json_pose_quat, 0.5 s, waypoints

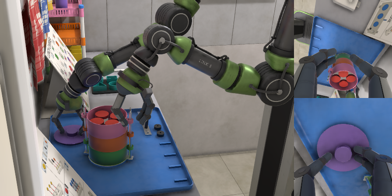R 685 -108 32, 0 0 -100, -98 17 0, 50, tips 0 -34 145, 12 33 147, -12 33 147. L 511 187 226, 0 -1 -100, 96 26 0, 30, tips 0 24 145, 12 -23 146, -12 -23 146. Base. Camera 660 1103 761, -18 -87 -45, -98 19 2
{"right": {"position": [0.685, -0.108, 0.032], "rotation": [0.001, -0.643, 0.766, 0.001], "gripper": 0.050, "thumb": [0.000, -0.034, 0.145], "index": [0.012, 0.033, 0.147], "middle": [-0.012, 0.033, 0.147]}, "left": {"position": [0.511, 0.187, 0.226], "rotation": [0.003, 0.607, 0.795, -0.004], "gripper": 0.030, "thumb": [0.000, 0.024, 0.145], "index": [0.012, -0.023, 0.146], "middle": [-0.012, -0.023, 0.146]}, "base": [0.000, 0.000, 0.000]}

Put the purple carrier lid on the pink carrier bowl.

{"right": {"gripper": 0.027, "thumb": [0.000, -0.022, 0.145], "index": [0.012, 0.021, 0.147], "middle": [-0.012, 0.021, 0.147]}, "left": {"position": [0.511, 0.189, 0.226], "rotation": [0.002, 0.608, 0.794, -0.003]}}
